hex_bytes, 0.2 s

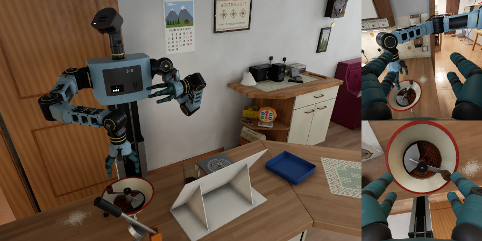R -251 605 778, 0 100 0, -97 0 -24, 89, tips 19 -52 131, 19 53 131, -19 53 131, -19 -53 131. L -131 375 1000, -89 8 -46, -45 10 89, 89, tips 19 52 131, 19 -53 131, -19 -53 131, -19 53 131. Base. Camera 1765, -2 45 89, 100 4 0

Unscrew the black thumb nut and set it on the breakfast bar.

8007FC84D7FD7FB81D6258008408098007B28098007B280980084E8096ED8688807D27667F66168007C17B28008407CA8008407CA8007C07CA800800800
